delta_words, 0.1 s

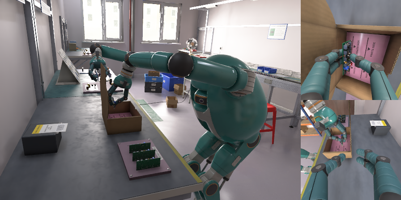R -269 246 1127, 26 57 -78, -95 -1 -32, 26, tips 0 -22 145, 12 21 146, -12 21 146. L -165 342 994, -36 93 -2, 88 35 34, 5, tips 0 5 142, 12 -17 148, -12 -17 148. Base. Camera 440, 1 31 95, 100 -4 0

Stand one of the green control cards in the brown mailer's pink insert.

R right 0 open 1t500500500i500500500m500500500 L left 19 down 29 away 11 cw 1 tipleft 1 close 5t500490494i500509497m500508497 B500500500
